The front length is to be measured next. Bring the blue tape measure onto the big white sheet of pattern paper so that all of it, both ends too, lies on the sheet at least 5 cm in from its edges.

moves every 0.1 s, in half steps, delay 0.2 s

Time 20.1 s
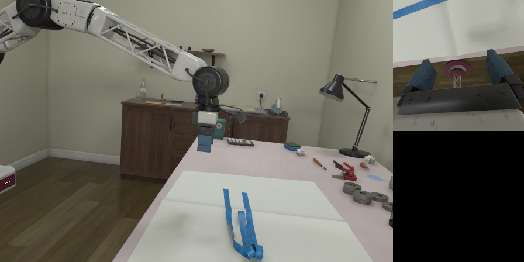C511 R513563508500600500488500401094e372467557

hold
hold
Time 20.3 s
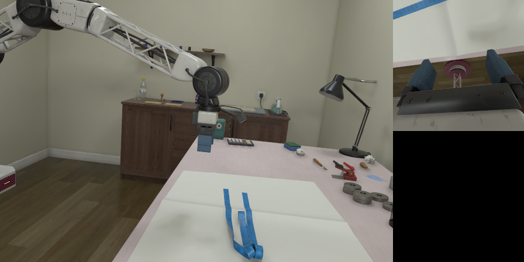C511 R513563508500600500488500401094e372467557

hold
hold
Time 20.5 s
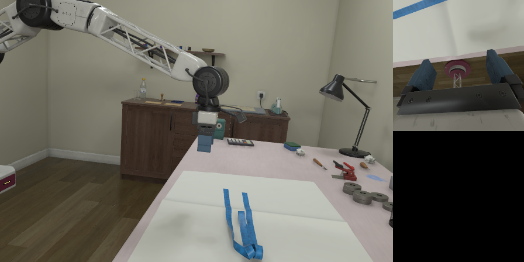C511 R513563508500600500488500401094e372467557

hold
hold
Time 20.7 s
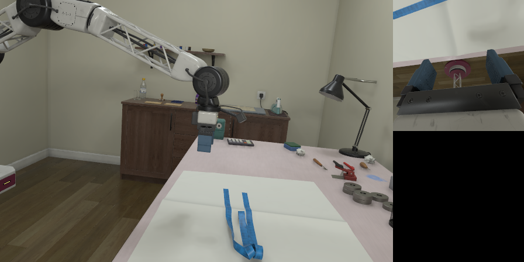C511 R513563508500600500488500401094e372467557

done
